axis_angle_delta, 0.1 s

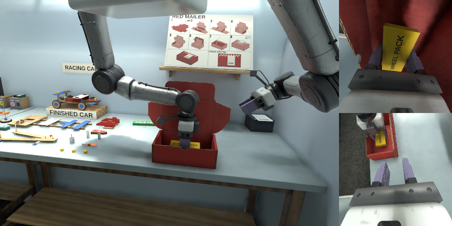R 393 -215 197, -31 75 -59, 92 38 0, 33. L 233 -43 55, 0 1 -100, 92 38 0, 55. Base. Camera -441 -357 395, 83 48 -28, 51 -86 4

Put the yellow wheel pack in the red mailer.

right position: 0.0 0.0 0.0
left position: 0.0 0.0 -2.9; rotation: -0.19 -0.10 -0.98 0.3; gripper: 5.4
